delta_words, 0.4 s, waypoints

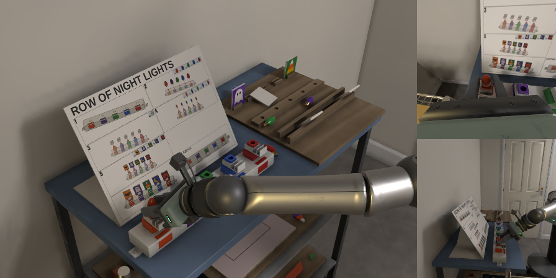R -122 743 739, -69 57 45, 54 -1 84, 31. Base. Camera 1703, 0 61 80, 100 0 0

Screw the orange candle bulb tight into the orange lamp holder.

R right 1 down 1 away 3 ccw 24 B500500500
